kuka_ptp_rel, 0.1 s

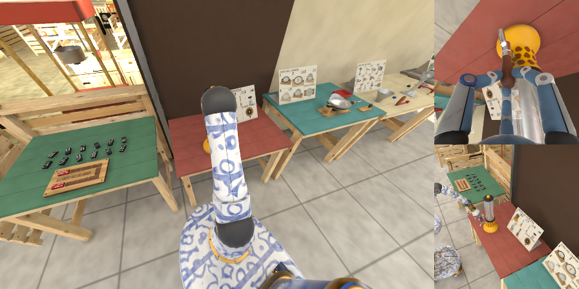R joints 25 37 -4 105 -27 16 -9, 539 -301 204, 29 -34 -90, 96 14 25, 21, tips 0 -16 145, 18 8 145, -17 9 145. Torso joints 570. Base. Camera 3 105 873, 54 -40 -74, -60 -80 0

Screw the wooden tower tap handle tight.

PTP_REL {A1 -3.16, A2 1.73, A3 -2.72, A4 -2.97, A5 2.19, A6 4.83, A7 6.89}
GRIP(6.1)
